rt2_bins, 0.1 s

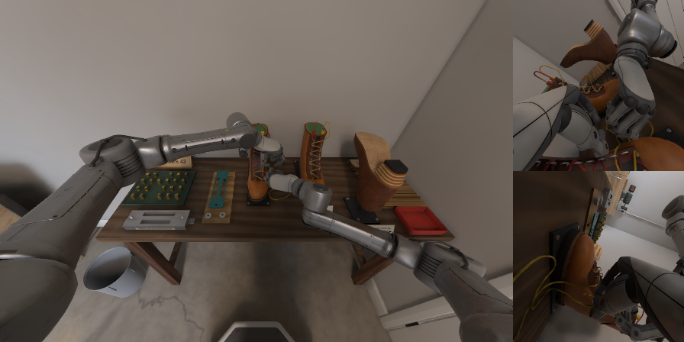R 680 -77 114, 96 7 -28, -6 100 6, 0, tips 19 44 122, 20 59 124, 7 48 71, -11 45 63. L 688 -67 150, 19 -6 -98, -7 99 -8, 5, tips 17 -35 122, 18 -67 124, 7 -47 80, -11 -44 72. Base. Head 0 42. Camera 140 -3 615, 74 0 -67, 0 -100 0

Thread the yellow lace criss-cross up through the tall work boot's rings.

0 126 129 130 134 144 114 255 128 128 128 128 128 128 128 128 128 128 128 127 128 135 129 112 129 141 241 128 128 128 128 128 128 128 128 128 128 128 128 128 128 128 128 128
